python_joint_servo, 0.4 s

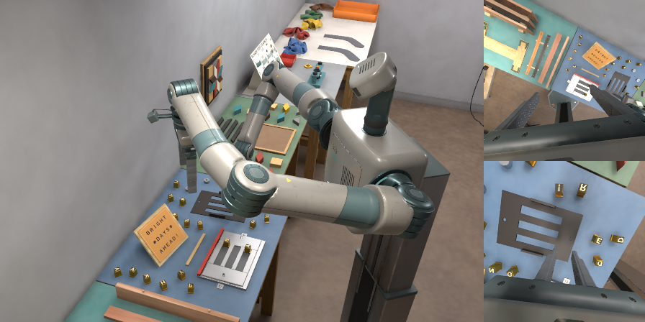R joints 38 88 -88 125 -125 53 -20, 290 -491 74, 0 0 -100, -93 36 0, 36. L joints 107 1 -80 78 105 -103 80, 569 -103 544, 0 0 -100, 0 -100 0, 128. Torso joints 935. Base. Camera 729 989 1359, -23 -79 -57, -96 26 3
right.servo_j([0.670, 1.538, -1.535, 2.187, -2.189, 0.919, -0.341])
right.gripper.move(0.036)
left.servo_j([1.862, 0.021, -1.391, 1.368, 1.826, -1.804, 1.404])
left.gripper.move(0.128)
torso.move(0.935)
base.move(0.000, 0.000, 0.000)

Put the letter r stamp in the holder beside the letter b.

right.servo_j([0.573, 1.670, -1.567, 2.067, -2.100, 0.688, -1.354])
left.servo_j([1.862, 0.021, -1.392, 1.367, 1.825, -1.804, 1.403])
